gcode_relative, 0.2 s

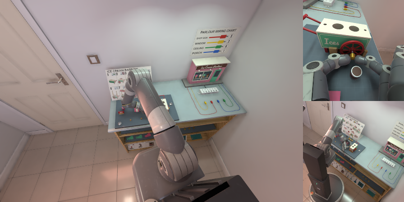R 509 -122 48, -31 -86 -41, -95 28 13, 9, tips 0 -19 158, 30 112 168, 0 13 160, -30 111 168. Base. Head -21 52. Camera 10 130 882, 58 -23 -78, -36 -93 0

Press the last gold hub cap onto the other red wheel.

G91 G1 X-0.4 Y-0.8 Z0.1 A-0.5 B0.2 C0.0 S0.0
